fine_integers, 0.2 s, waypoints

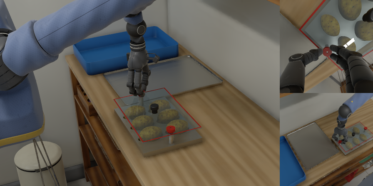R 574 -29 91, 1 0 -100, -71 -70 0, 20, tips 0 -22 176, 15 19 177, -15 23 178. Base. Camera 68 -1606 958, 27 84 -47, 94 -33 -6
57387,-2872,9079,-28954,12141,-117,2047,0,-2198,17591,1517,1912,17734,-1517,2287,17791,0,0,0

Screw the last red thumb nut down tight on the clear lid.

57415,-2774,9054,-25794,17728,-10,560,0,-1438,17318,1517,1325,17541,-1517,1374,17508,-1,6,4
